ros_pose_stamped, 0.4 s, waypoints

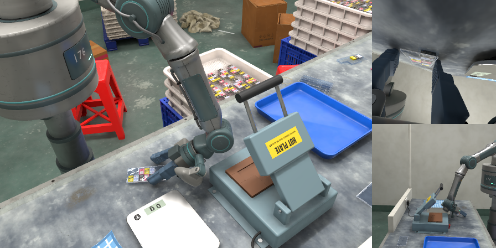R 394 -176 21, -77 -24 -59, 25 -97 7, 72. Camera 663 -768 762, -19 74 -64, 98 20 -6
pose: {position: {x: 0.3936, y: -0.1757, z: 0.0213}, orientation: {x: 0.885, y: 0.097, z: -0.446, w: 0.088}}
gripper: {position: 0.0720}

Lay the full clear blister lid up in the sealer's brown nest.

pose: {position: {x: 0.3942, y: -0.1760, z: 0.0203}, orientation: {x: 0.887, y: 0.096, z: -0.443, w: 0.090}}
gripper: {position: 0.0560}
